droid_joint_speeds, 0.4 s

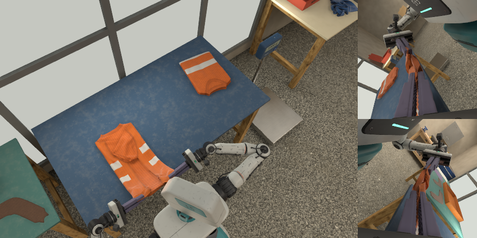R joints 11 81 -6 144 -39 40 -99, 277 -66 235, 5 97 -25, 71 14 69, 5. L joints 5 51 17 135 -51 76 -85, 282 123 236, -1 -97 -25, -70 18 -69, 5. Torso joints 271. Base. Camera -83 217 1684, 37 -32 -87, -62 -79 3

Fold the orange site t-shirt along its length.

[0.29, 0.00, -0.06, -0.02, 0.11, 0.10, 0.32, 1.00, 0.16, 0.12, -0.02, -0.01, 0.16, -0.05, 0.27, 0.99, 0.000, 0.000, 0.000, 0.000]
